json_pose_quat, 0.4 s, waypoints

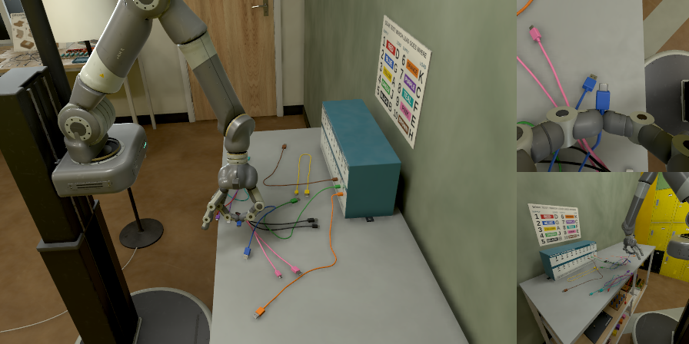R 446 -98 115, -5 -33 -94, -100 9 2, 0, tips 0 -12 158, 30 95 176, 0 8 161, -30 95 176. Base. Camera 509 -1015 893, 0 83 -55, 100 -4 -5
{"arm": {"position": [0.446, -0.098, 0.115], "rotation": [0.129, 0.666, -0.727, 0.106], "gripper": 0.000, "thumb": [0.000, -0.012, 0.158], "index": [0.030, 0.095, 0.176], "middle": [0.000, 0.008, 0.161], "ring": [-0.030, 0.095, 0.176]}, "base": [0.000, 0.000, 0.000]}

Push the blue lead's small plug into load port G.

{"arm": {"position": [0.491, -0.039, 0.165], "rotation": [0.142, 0.760, -0.617, 0.148], "thumb": [0.000, 0.004, 0.148], "index": [0.030, 0.094, 0.176], "middle": [0.000, -0.016, 0.144]}}
